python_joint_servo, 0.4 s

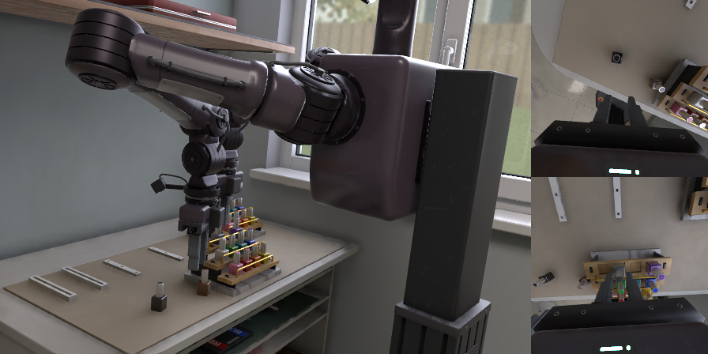R joints 108 4 -114 93 -66 16 -10, 439 37 140, 0 0 -100, 17 -99 0, 23. L joints 113 59 -127 139 -70 -5 15, 306 219 118, 0 0 -100, 49 -87 0, 29. Torso joints 746. Base. Camera -401 857 470, 64 -75 -18, -74 -66 9
right.servo_j([1.878, 0.062, -1.994, 1.631, -1.147, 0.274, -0.177])
right.gripper.move(0.023)
left.servo_j([1.978, 1.034, -2.221, 2.431, -1.225, -0.085, 0.254])
left.gripper.move(0.029)
torso.move(0.746)
base.move(0.000, 0.000, 0.000)

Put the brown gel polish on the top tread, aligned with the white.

right.servo_j([1.964, 0.176, -1.962, 1.776, -1.179, 0.307, -0.156])
right.gripper.move(0.063)
left.servo_j([1.976, 1.026, -2.217, 2.427, -1.224, -0.082, 0.258])
